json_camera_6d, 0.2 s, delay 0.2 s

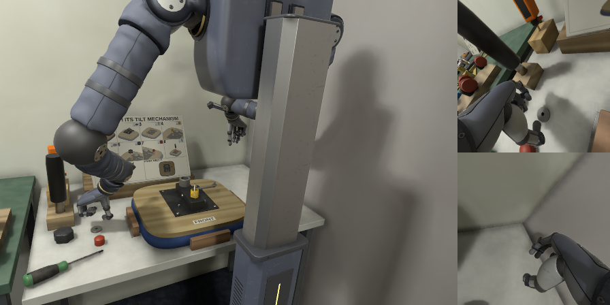R 20 -53 1338, -8 95 31, 44 -24 86, 41, tips 15 19 124, 24 75 125, 6 75 125, -10 40 66, -22 39 59. L -446 223 947, -8 95 32, 99 12 -12, 29, tips 16 -17 107, 16 -78 107, 6 -44 74, -10 -40 66, -21 -39 60. Base. Camera 589, 8 -95 -31
{"right": {"position": [0.020, -0.053, 1.338], "rotation": [-0.892, -0.206, 0.402, 0.445, -0.242, 0.862], "gripper": 0.041, "thumb": [0.015, 0.019, 0.124], "index": [0.024, 0.075, 0.125], "middle": [0.006, 0.075, 0.125], "ring": [-0.010, 0.040, 0.066], "little": [-0.022, 0.039, 0.059]}, "left": {"position": [-0.446, 0.223, 0.947], "rotation": [0.148, -0.303, 0.941, 0.986, 0.120, -0.117], "gripper": 0.029, "thumb": [0.016, -0.017, 0.107], "index": [0.016, -0.078, 0.107], "middle": [0.006, -0.044, 0.074], "ring": [-0.010, -0.040, 0.066], "little": [-0.021, -0.039, 0.060]}, "base": [0.000, 0.000, 0.000]}

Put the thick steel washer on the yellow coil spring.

{"right": {"position": [0.020, -0.052, 1.338], "rotation": [-0.893, -0.206, 0.401, 0.444, -0.246, 0.862], "gripper": 0.040, "thumb": [0.015, 0.020, 0.124], "index": [0.024, 0.075, 0.125], "middle": [0.006, 0.075, 0.125], "ring": [-0.010, 0.041, 0.065], "little": [-0.022, 0.039, 0.059]}, "left": {"position": [-0.447, 0.234, 0.949], "rotation": [0.149, -0.303, 0.941, 0.986, 0.120, -0.117], "gripper": 0.029, "thumb": [0.016, -0.017, 0.107], "index": [0.016, -0.078, 0.107], "middle": [0.006, -0.044, 0.074], "ring": [-0.010, -0.040, 0.065], "little": [-0.021, -0.039, 0.060]}, "base": [0.000, 0.000, 0.000]}
